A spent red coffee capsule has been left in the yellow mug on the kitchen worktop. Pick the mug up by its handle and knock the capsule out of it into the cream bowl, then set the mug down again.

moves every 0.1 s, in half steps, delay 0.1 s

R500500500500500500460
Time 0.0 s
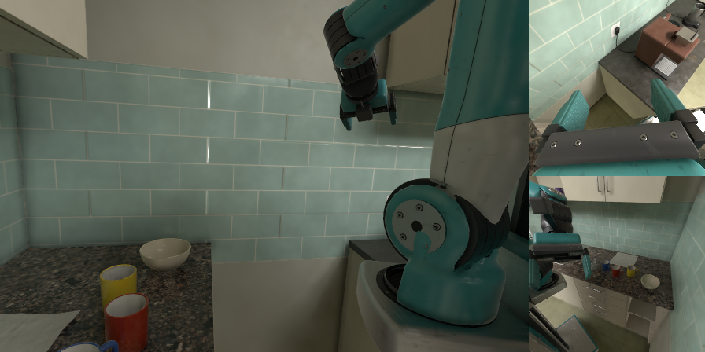C509 R569491424550553569586482452094e563438326

R492504502499498502460
R477512502496496502467
R456526502492494502500
R436538503487492501500
R417546505484488502500
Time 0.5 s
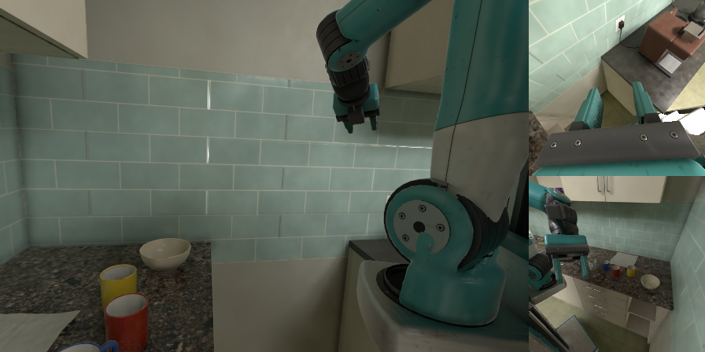C509 R562495424547556568587481455046e563438328

R408552504483486503500
R404556504483486503500
R407554503483488503500
R405554502483488503500
R403554501483486503500
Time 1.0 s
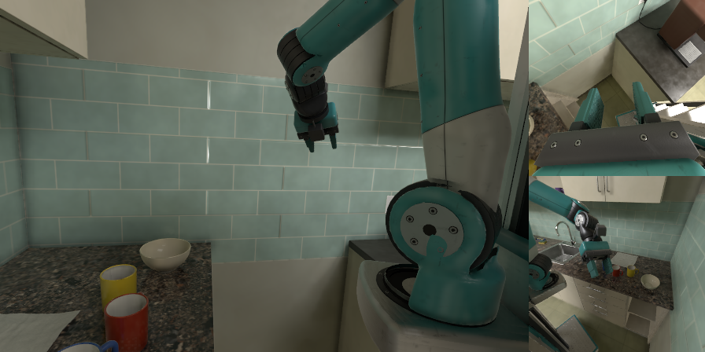C509 R538509425538567564592477469046e553439339

R405552499483486503500
R403554501483486503500
R405554499483486503500
R405554499485488504500
R406554497485488504500
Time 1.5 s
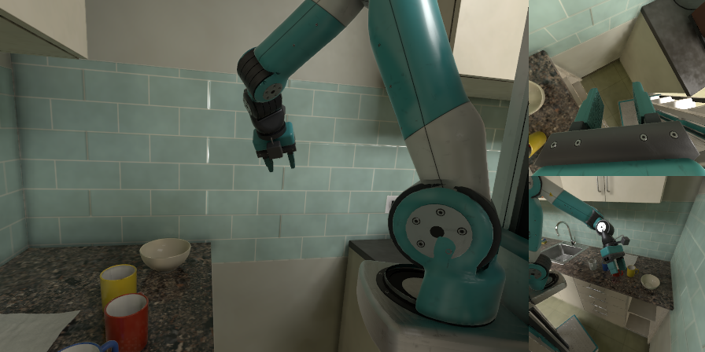C509 R512523425529577557596476484046e538442349

R406554497483486503500
R407552496485486504500
R406552497485488504500
R404554496485486504500
R407554496485486504500
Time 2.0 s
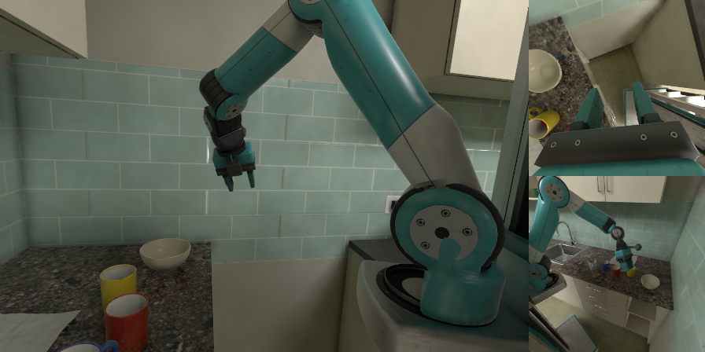C509 R486538425520585548597478499046e522451357

R407554496485486504500
R405556495485488504500
R408554494487488506500
R406554493487486506500
R405556492485486504500
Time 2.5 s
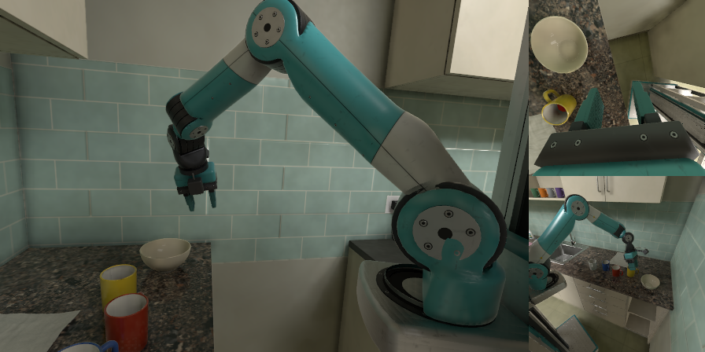C509 R461553423512592538598482513046e506464364

R406556493487486506500
R406556493486486507500
R407556491486484507500
R408556490487484508500
R407558489487486508500
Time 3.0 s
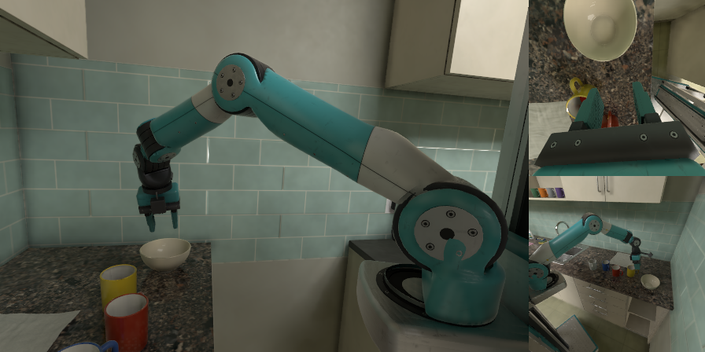C509 R436568421503596526595489528046e493483369

R414556489487486508500
R421552489490486508500
R439540491493488507500
R459526492496492507500
R479512498497496505500
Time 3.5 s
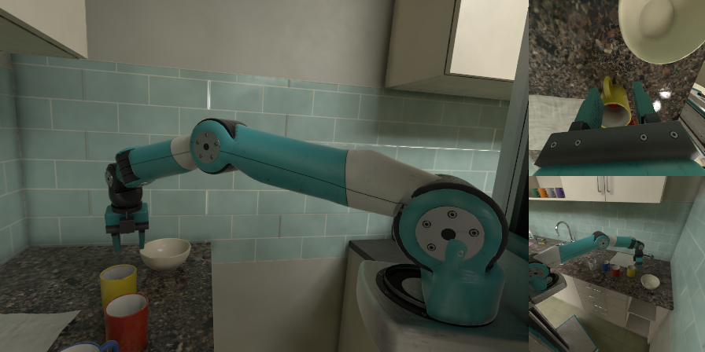C509 R416581418495598517592498539046e483508371

R491504499
hold
hold
R496512499502500501500
R491526499503500502500
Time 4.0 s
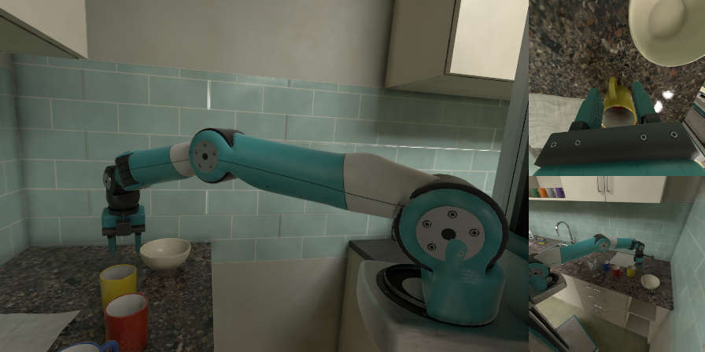C509 R414582418493598516591500540046e482512372

R487538498503500502500
R485540497505500503500
R488542497506498502500
R493538496
R498536496502500501500
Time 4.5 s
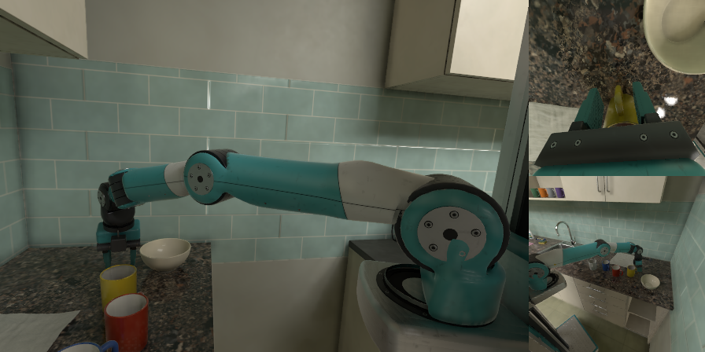C509 R411593417491598520591500541046e481522370

R501530496502500501500
R501524496
R501520496
R501510498
hold
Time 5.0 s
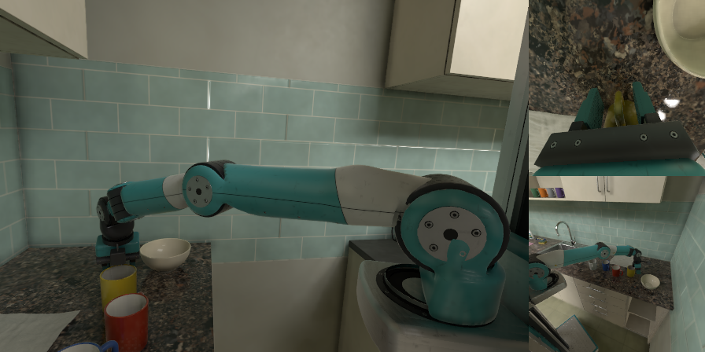C509 R411600416491597521591500541046e480527370

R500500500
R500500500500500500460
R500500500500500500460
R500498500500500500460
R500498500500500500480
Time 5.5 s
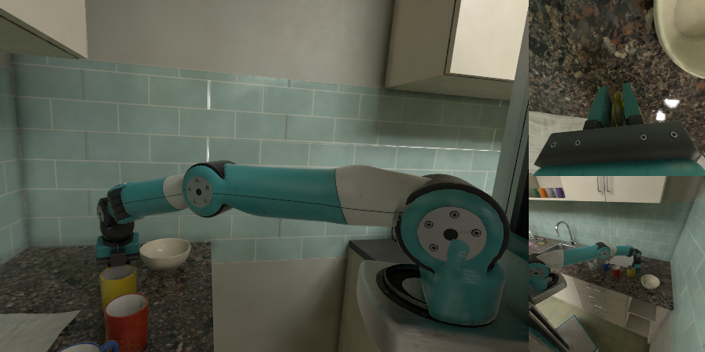C509 R411600416491597521591500541011e480527370

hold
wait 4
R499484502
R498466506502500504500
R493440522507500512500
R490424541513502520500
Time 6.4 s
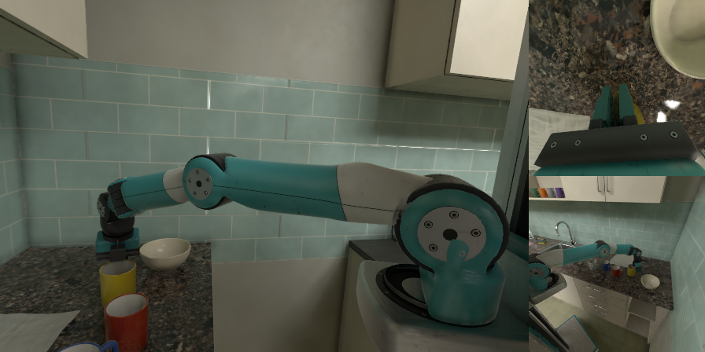C509 R411595417488597522591501541011e480523370

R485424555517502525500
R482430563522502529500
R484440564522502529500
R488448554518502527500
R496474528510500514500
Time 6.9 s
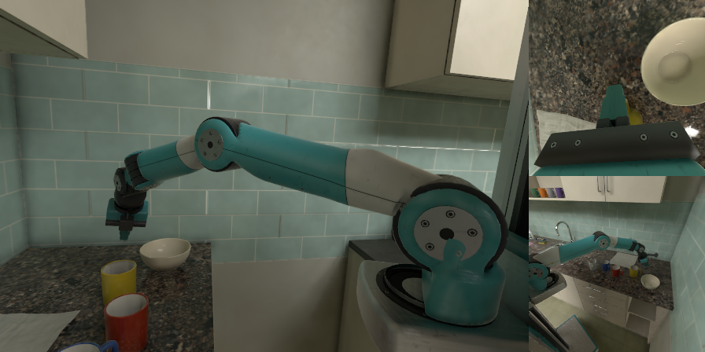C509 R407576433467586539590516541000e484507374

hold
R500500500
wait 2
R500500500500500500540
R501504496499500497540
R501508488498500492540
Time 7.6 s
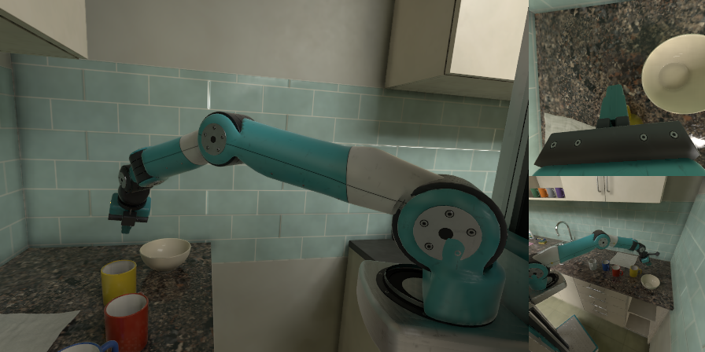C509 R406575435463583541589519542000e486505375

R500516478497500486527
R500520471498502482500
R502524468499502480500
R502524468499500480500
R502520475497500483500
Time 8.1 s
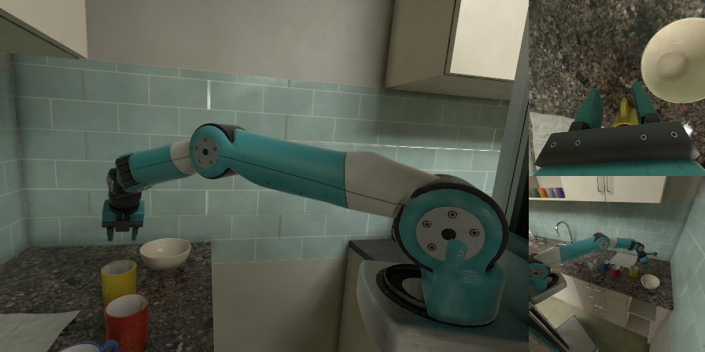C509 R406579429475588540591508541046e482511371

R502514482498500489500
R502506489
hold
hold
hold
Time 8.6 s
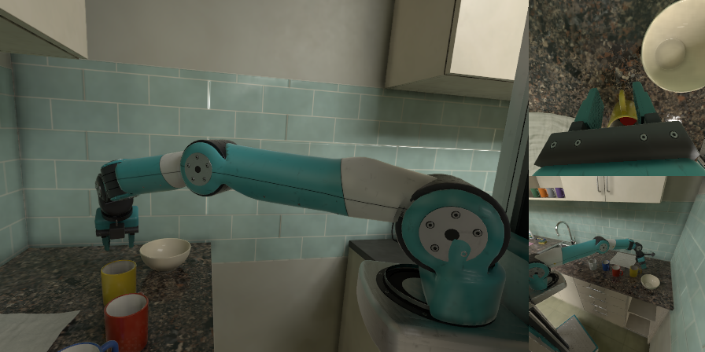C509 R407582425482591538591500541046e480517368

R503510499
R501524498
R502540497
R502548494
R503544495
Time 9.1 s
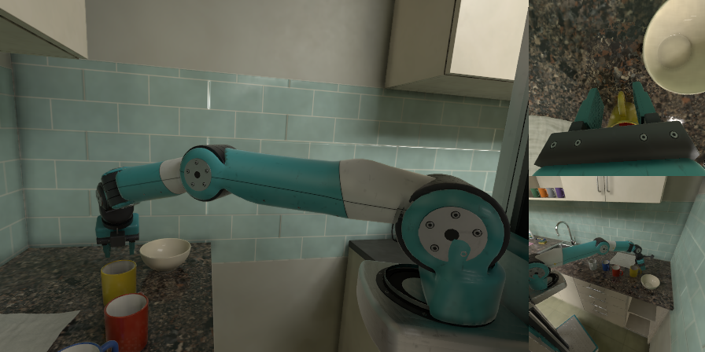C509 R407588424482591538591500541046e480519368

R501538496
R502528497
R502522497
R501510498
hold
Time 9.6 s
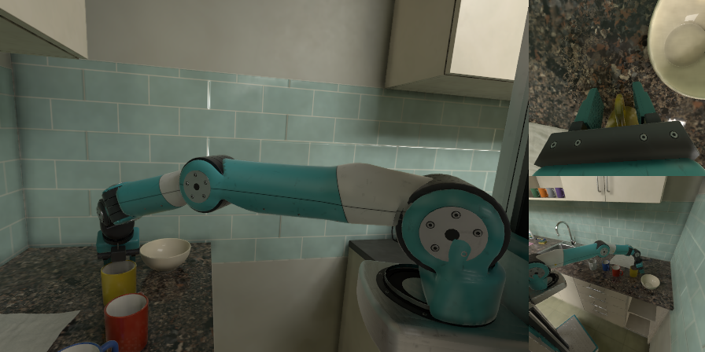C509 R408597423482591538591500541046e479524368

hold
R500500500501500498460
R500500500501500498460
R500500500500500500460
R500500500500500500480
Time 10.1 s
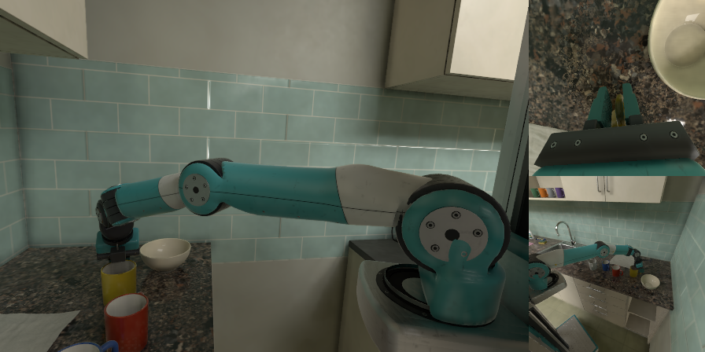C509 R408597423483591539591500541011e479526368

hold
hold
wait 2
R506492502500504500500
R512484503500510500500
R521480504500520500500
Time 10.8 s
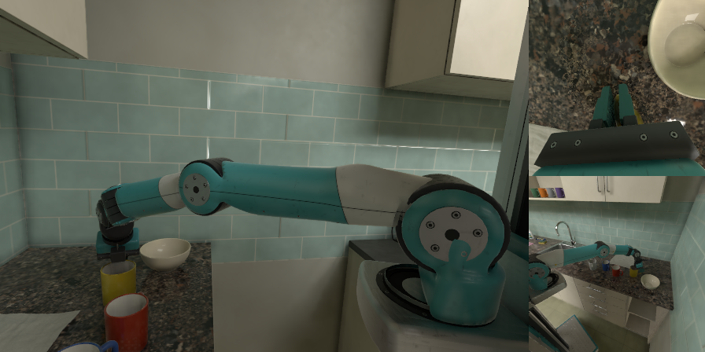C509 R408596423483590539592500540011e479525368

R530486505498528499500
R538490504498534499500
R540492505498536499500
R542494502500538500500
R542496502500538500500
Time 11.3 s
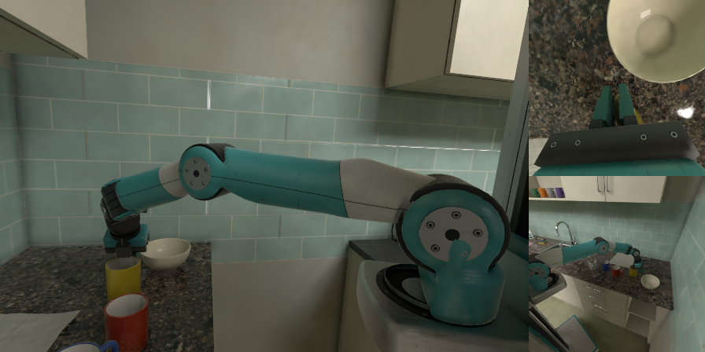C509 R416593425493590542599500516011e479518367

R542496499498538499500
R540500498498536499500
R541498496498538499500
R542496494498538499500
R540498493499536502500
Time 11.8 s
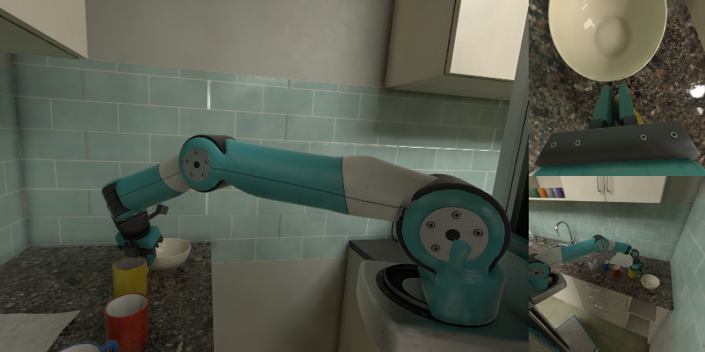C509 R427593425508590542598500480011e480515367

R540500490499536502500
R540498490498538499500
R539498488498538499500
R538500487498536499500
R536500486500536500500
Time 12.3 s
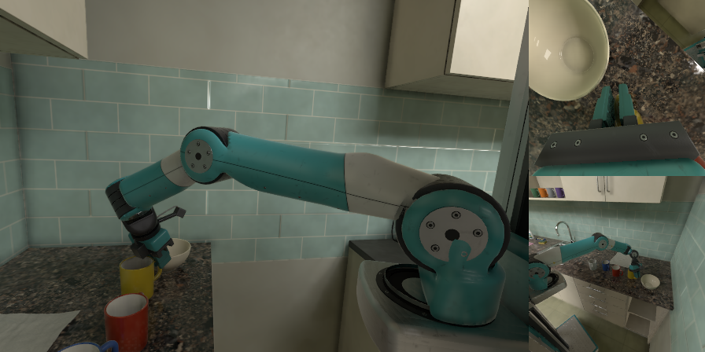C509 R438593423522590537585500448011e480511367

R534500484499538502500
R533500483499536502500
R527504484497532501500
R524508485498528499500
R517512489498518499500
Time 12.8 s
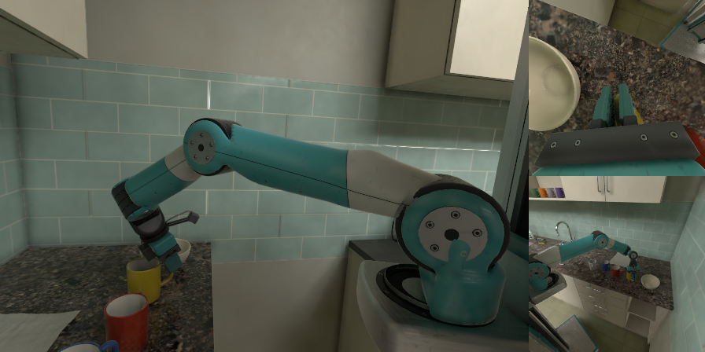C509 R447594418533590527564500423011e481508368

R509514494499510502500
R504508498
R501500498499502502500
hold
hold
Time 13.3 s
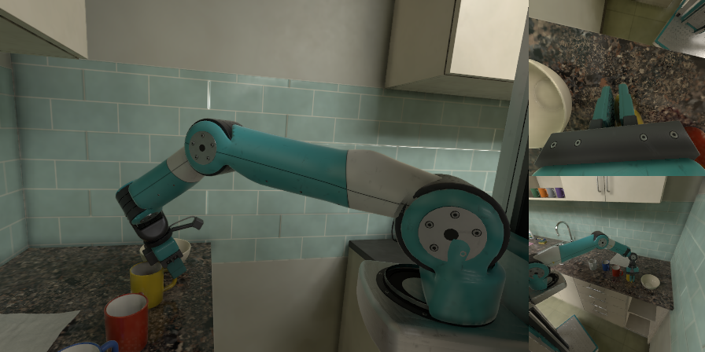C509 R449596417535591524556500417011e482509369

R500500500500500500524
hold
hold
hold
R500500500499500502500
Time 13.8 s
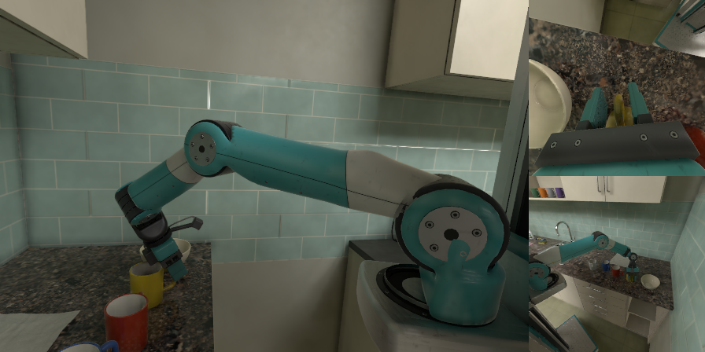C509 R449596417535590524556500417035e481509368

R499502502497500505500
R499502502493500510500
R500504500488500518500
R500504500483500525500
R500506500480500530500
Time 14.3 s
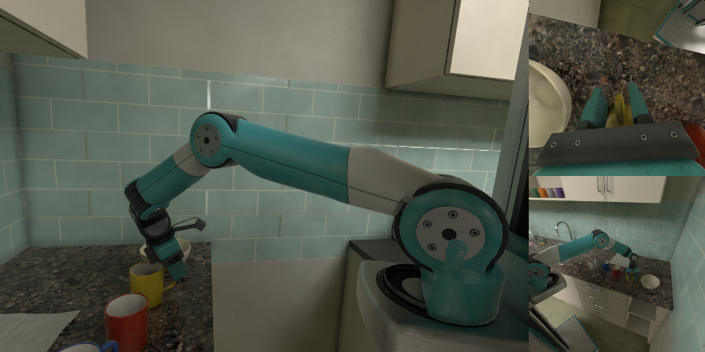C509 R449597417528594519556500417035e484504371

R501506498478500533500
R501506498476500532500
R497506498476500532500
R497504498478500533500
R497504498478500533500
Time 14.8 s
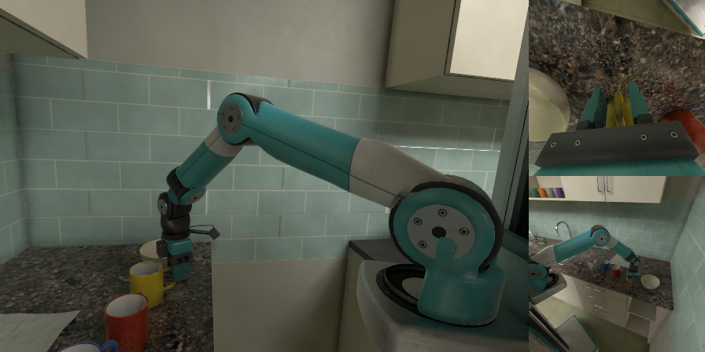C509 R449599417500600500556500417035e494496382

R495504497478500533500
R495504497478500533500
R493504496478500533500
R493504496477498531500
R493502496477498531500
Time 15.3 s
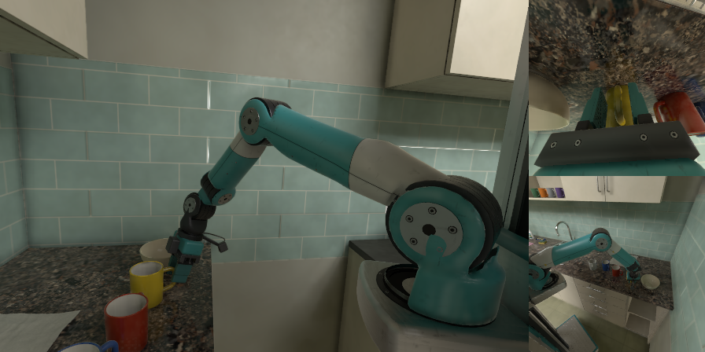C509 R447600416470593480556500417035e503497393

R492502494479500532500
R490502493479502532500
R492502494481500528500
R495502497486500522500
R497500498490500515500
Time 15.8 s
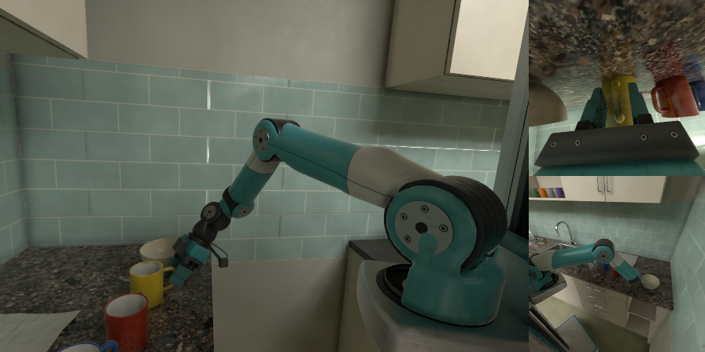C509 R445601414447576464556500417035e510506402

R498498499494500508500
hold
hold
R500500500500500500465
hold
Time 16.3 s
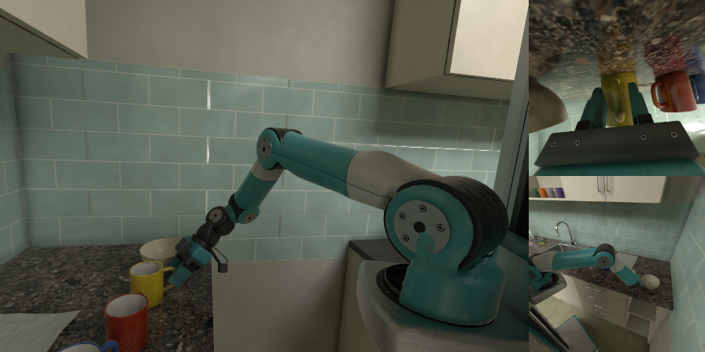C509 R445600414441571460556500417035e511510404

hold
hold
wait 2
R500486500
R498466503504500501500
R496436517514498504500
